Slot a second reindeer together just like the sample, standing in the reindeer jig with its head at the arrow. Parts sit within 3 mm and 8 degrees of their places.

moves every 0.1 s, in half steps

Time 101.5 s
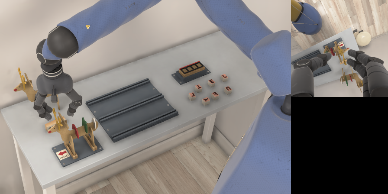C544 R442788532503600505400503493053t500461676i515537678m485537678e537681578

R539436527500484500500e553448513
R560456549498476502500i500510500e561460553
R578476567496468501500m500504500e576468583
R591488575494462499500e582474592
R593494573494462499500e579490600
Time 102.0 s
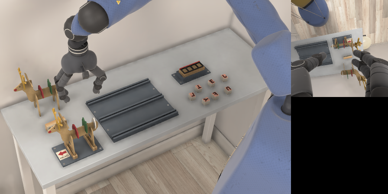C544 R461780548500600502406501466079t500449676i515550678m485550678e557669592

R586496568496466499500e574500593
R569498556498470500500e563500571
R549498537498478498500e544498544
R530498520498488498500e525498524
R513498508500494498500
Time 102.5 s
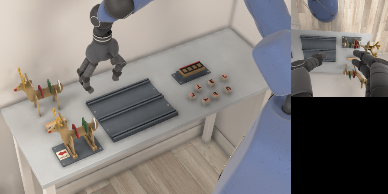C544 R476780559499600499415499447079t500449676i515550678m485550678e573668610

R506500501
R502500498
hold
hold
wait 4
R499498496
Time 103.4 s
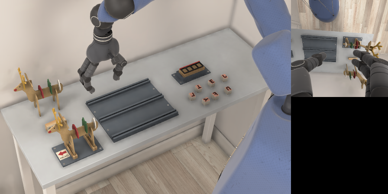C544 R476780560500600500415500447079t500449676i515550678m485550678e574667609

hold
hold
R501498496
hold
hold
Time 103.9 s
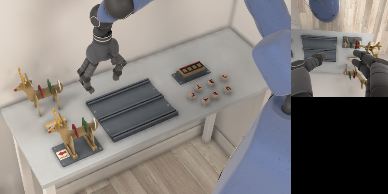C544 R476780560500600500415500447079t500449676i515550678m485550678e573667609

hold
hold
hold
hold
hold
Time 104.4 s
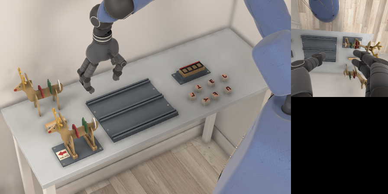C544 R476780560500600500415500447079t500449676i515550678m485550678e573667609

done
